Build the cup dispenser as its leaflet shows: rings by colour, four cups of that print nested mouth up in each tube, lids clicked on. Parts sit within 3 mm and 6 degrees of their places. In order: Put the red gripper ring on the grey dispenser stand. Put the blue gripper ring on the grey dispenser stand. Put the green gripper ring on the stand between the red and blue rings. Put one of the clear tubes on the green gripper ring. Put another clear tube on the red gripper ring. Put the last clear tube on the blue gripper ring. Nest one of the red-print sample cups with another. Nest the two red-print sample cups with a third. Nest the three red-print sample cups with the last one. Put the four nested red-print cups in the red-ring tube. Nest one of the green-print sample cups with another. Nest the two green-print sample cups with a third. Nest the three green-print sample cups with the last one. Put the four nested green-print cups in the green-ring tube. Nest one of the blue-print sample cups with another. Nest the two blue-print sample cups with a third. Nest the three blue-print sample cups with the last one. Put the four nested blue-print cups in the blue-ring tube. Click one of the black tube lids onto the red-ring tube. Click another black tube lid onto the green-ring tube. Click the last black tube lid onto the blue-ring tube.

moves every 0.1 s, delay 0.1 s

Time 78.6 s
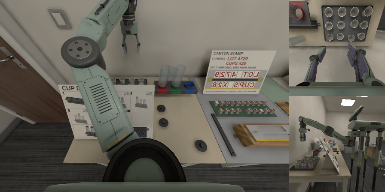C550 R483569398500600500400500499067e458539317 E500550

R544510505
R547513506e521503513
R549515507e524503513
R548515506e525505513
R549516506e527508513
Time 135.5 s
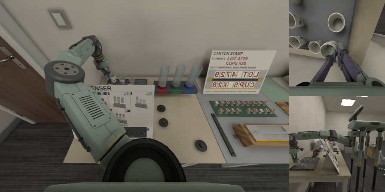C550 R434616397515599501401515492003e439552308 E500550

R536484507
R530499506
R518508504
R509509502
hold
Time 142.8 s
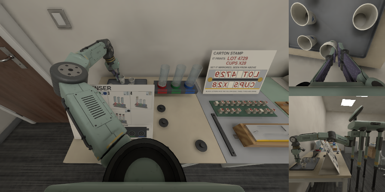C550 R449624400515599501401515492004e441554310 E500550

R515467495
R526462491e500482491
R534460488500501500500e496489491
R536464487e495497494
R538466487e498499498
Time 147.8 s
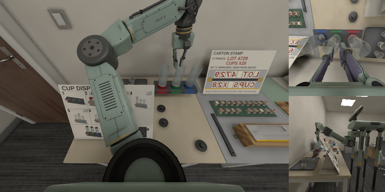C550 R547573368513599500401513499017e466540322 E500550

R485488499
R470485498500500499500
R457488498e470498482
R450495497e466501479
R447502496e464507478
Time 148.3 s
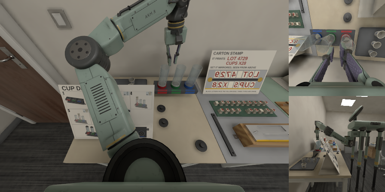C550 R535568367514599500401514499017e458539317 E500550

R448513497e463515479
R451521498500500500500e465519480
R454528498e467522479
R457531497e471522479
R456533497499500500500e472523478
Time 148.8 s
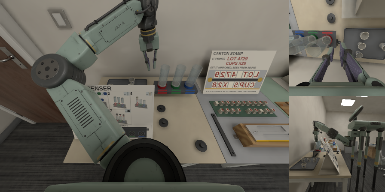C550 R508576365514599501401514499017e439547305 E500550

R457533498e475523479
R457534498e476524477
R458533498e479523477
R459532497500500500500e482522478
R460533497e483523477
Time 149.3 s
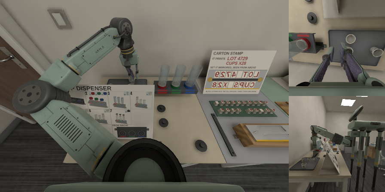C550 R484594363515599500401515499017e425560293 E500550

R467531498e487520481
R476529499e491517486
R486523499e494513490
R493516499
R497508500
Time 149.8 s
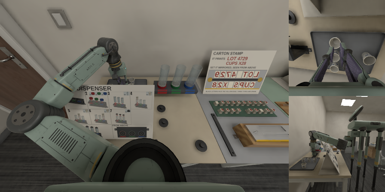C550 R469610362515599500401515499017e419571284 E500550

hold
hold
hold
hold
Re500491498
Re500476494
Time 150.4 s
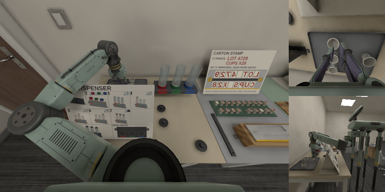C550 R468612362515599500401515499017e419572283 E500550

Re502465493
Re504462492
Re506463493
Re508463493
R500499500e511463495
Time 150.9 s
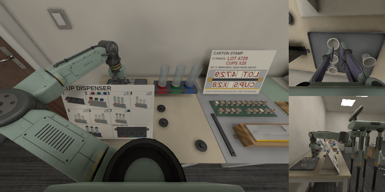C550 R468612362514599500401514499017e421555280 E500550

Re513464496
Re514466497
Re511476498
R500500500
hold
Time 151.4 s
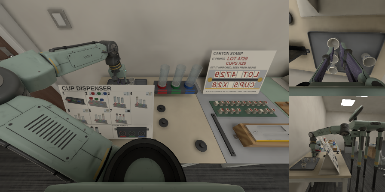C550 R468612362515599500401515499017e427537279 E500550

hold
R500501500
R500509500e495510501
R500519499e490522503
R500526499e486533503
R500527500e489530504
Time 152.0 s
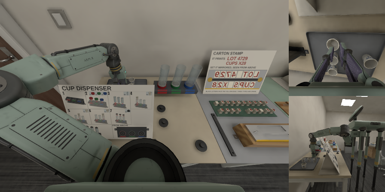C550 R468616362515599500401515499017e425541279 E500550

R501521500
R501514500
R500506500
R500502500
hold
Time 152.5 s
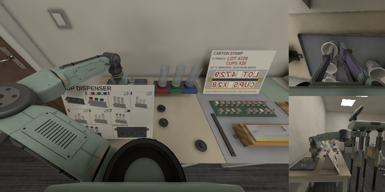C550 R468625362515599500401515499017e422550281 E500550

R500500500500500500483
hold
hold
hold
hold
hold
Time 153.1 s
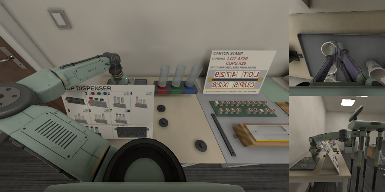C550 R468625362515599500401515499003e422550281 E500550

hold
hold
hold
hold
R497490501
R492480504e498502497
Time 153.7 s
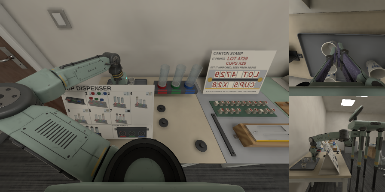C550 R468625362515599500401515499002e422550281 E500550

R480475510e497508499
R469477515e499505501
R461479519e501502504
R457482521e503501508
R454485522e505500511
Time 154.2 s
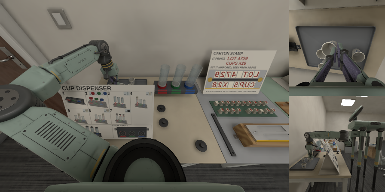C550 R453613369515599500401515499002e422552281 E500550

R455489521e506501514
R459496519e505505514
R469505515e504508512
R480510510e502508508
R490511505e500507504
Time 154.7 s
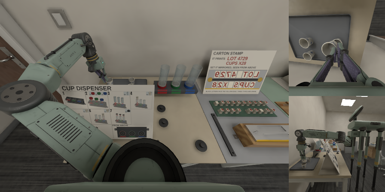C550 R432610378515599500401515499002e424554288 E500550

R496507502e500502501
hold
hold
hold
hold
Re502493500
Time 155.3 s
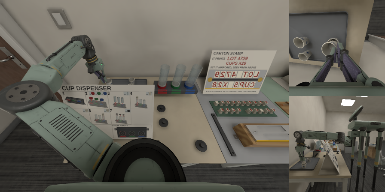C550 R430612379515599500401515499002e424556289 E500550

Re506481500
R501500501e510474501
Re512472502
Re514472502
Re515474503
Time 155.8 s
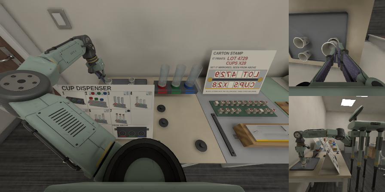C550 R431613379515599500401515499002e428546290 E500550

Re516476504
Re517476506
Re516481506
hold
hold
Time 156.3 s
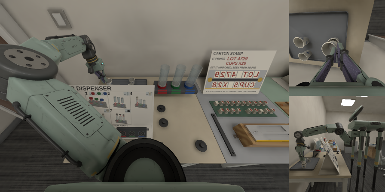C550 R431613379515599500401515499002e437534292 E500550

hold
R499506499
R499513499e491511497
R499518499e487517497
R500520499e487518497
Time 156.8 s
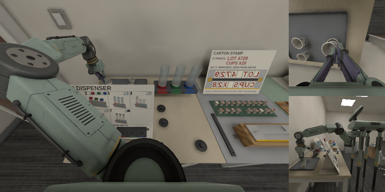C550 R430615379515599500401515499002e435535292 E500550

R501515500e491514498
R500510500500500500511e494510499
R499505500
hold
R500500500
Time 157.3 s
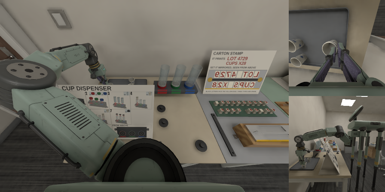C550 R430622379515599500401515499008e431542291 E500550

hold
R500504500
R500507500e495509498
R500508500e494511498
R500507500500500499500e495509498
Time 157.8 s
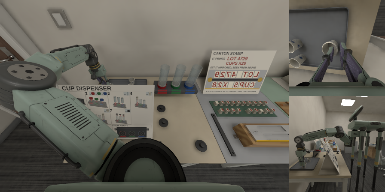C550 R430624379515599500401515499017e430544291 E500550

Re497504498
hold
R500500500
R500500500500500500483
hold
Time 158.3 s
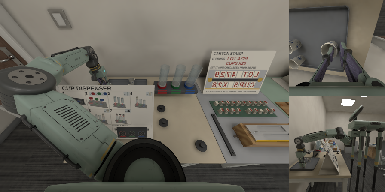C550 R430626379515599500401515499017e429546291 E500550

hold
hold
hold
hold
hold
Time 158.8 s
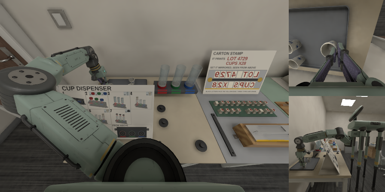C550 R430626379516599500401516499003e429546291 E500550

hold
R502495500
R504486500e498500496
R513478500e496503495
R525475499e495505494
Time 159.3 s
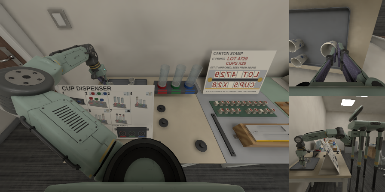C550 R431622379515599500401515499003e429546290 E500550

R537476500e495509497
R543480501e497510501
R546484501e500509506
R550486501
R544492500500500500500
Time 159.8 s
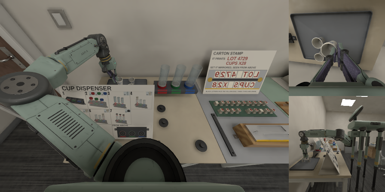C550 R453610379515599500401515499003e427549290 E500550

R537500500
R527507500
R516510501
R506508500
R502504500
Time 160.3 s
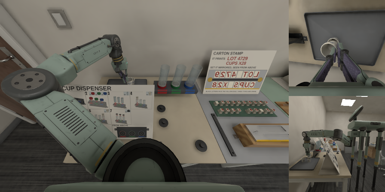C550 R468612380515599500401515499003e429549294 E500550

hold
hold
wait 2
R499507500e500500500
R499514501
R500518501
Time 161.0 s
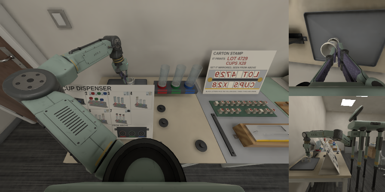C550 R468613380515599500401515499003e429550294 E500550

R500519500
R500516500
R500511500500500500511
hold
hold
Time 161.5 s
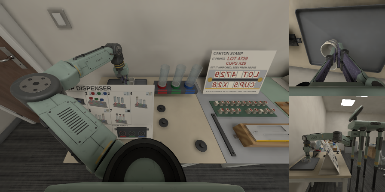C550 R468622380515599500401515499005e428554295 E500550

R500500500
hold
R500504500
R500507499
R500508499e500500500
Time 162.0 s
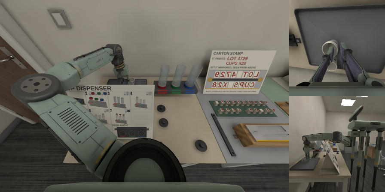C550 R468623380515599500401515499017e428555295 E500550

R500506500
hold
hold
R499500500500500500483
hold
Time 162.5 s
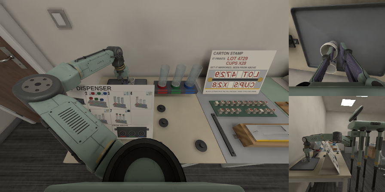C550 R469625380515599500401515499017e428555295 E500550

hold
hold
hold
hold
R500498500
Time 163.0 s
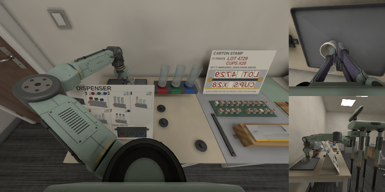C550 R468625380515599500401515499003e428555295 E500550

R500488502
R500476506
R502466518
R502465529e520489521
R502476535e525494529
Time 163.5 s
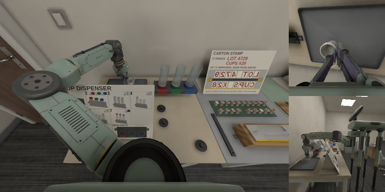C550 R468616384515599500401515499003e431553298 E500550

R502491534e523503528
R502505525e516506519
R501510514e508506510
R500508505
hold
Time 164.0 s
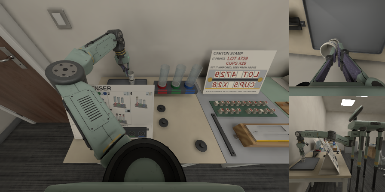C550 R469612398515599500401515499003e441553310 E500550

hold
R500500500
hold
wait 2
Re504489500
Re508478498
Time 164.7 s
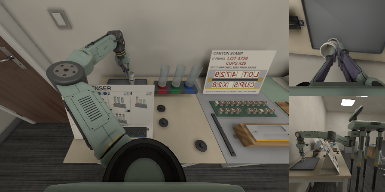C550 R469612398515599500401515499003e441554310 E500550

Re511474498
Re513475499
R500500500e514476499
Re516477500
Re517478501
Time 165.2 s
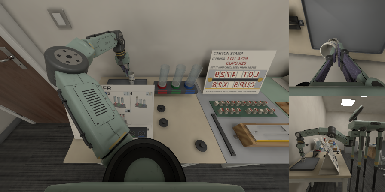C550 R469613398515599500401515499003e447541309 E500550

Re515483501
hold
hold
hold
R500506500
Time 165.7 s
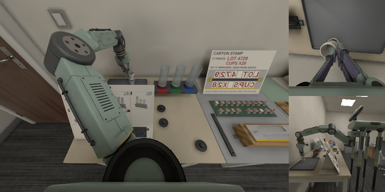C550 R469613398515599500401515499003e452534310 E500550

R500513501e492512502
R500519501e488518502
R500520500e489518501
R500515500e492514501
R500509500500500500511e494509500
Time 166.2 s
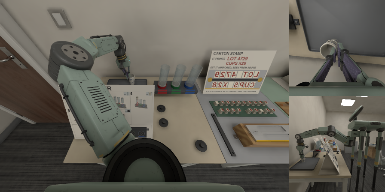C550 R469620398515599500401515499003e449541311 E500550

R500505500
hold
hold
R500501500
R499504499
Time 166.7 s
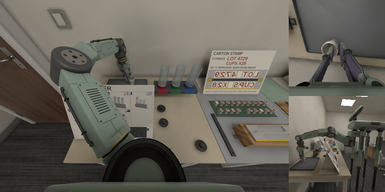C550 R469622399515599500401515499017e447543311 E500550

R499507499500500500483e495507499
R499505499
hold
hold
hold
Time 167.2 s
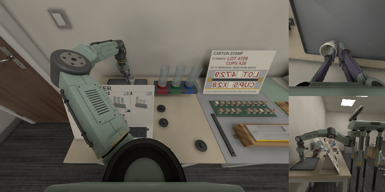C550 R469624398515599500401515499005e446545311 E500550

hold
hold
hold
hold
hold
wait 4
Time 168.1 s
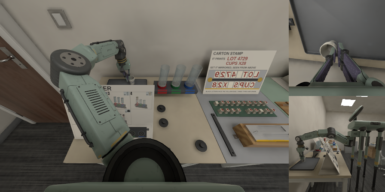C550 R469624398515599500401515499004e446545311 E500550

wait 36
R501498500
R502489499e498499497
R506478498e496499495
R515467495e495499495
R525461492e495501496
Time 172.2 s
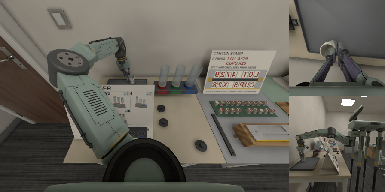C550 R470619398515599500401515499004e445545310 E500550

R531460490e497502498
R534462489e499504501
R537462489e502505504
R537462488e505504507
R536464489e509498507
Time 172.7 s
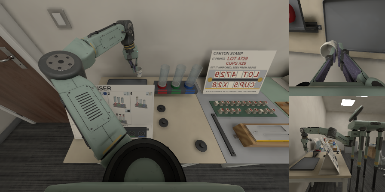C550 R487598393515599501401515499004e444545309 E500550

R537463489
R537462488
R537462488e518487507
R536463488e518492509
R535465489
